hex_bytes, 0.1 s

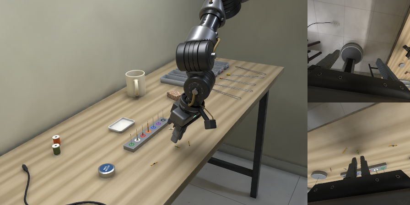R 44 525 852, -29 93 24, -63 0 -78, 12. L 418 195 572, 0 100 0, -78 0 63, 110. Camera 562, -2 43 90, 100 5 0

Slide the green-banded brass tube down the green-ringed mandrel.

80B801811800800800E40800800800800800800000
